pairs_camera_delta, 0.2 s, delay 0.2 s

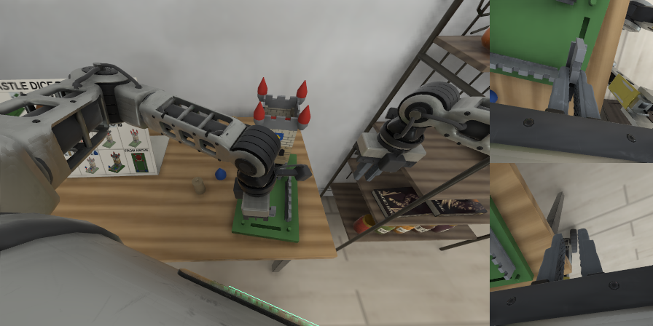R 304 31 471, 1 61 79, 99 12 -10, 18. L 33 110 438, 8 61 79, -11 79 -60, 8. Base. Head 20 53. Camera 526, 0 -61 -79

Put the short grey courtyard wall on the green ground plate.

R: position x=+0 y=+0 z=+0 | L: position x=+22 y=+40 z=+31 rotation rx=+0.0 ry=+1.3 rz=+1.3 grip=-8 | base forward=+0 left=+0 turn_left=+0.0 | head pan=-0.2 tilt=+0.0
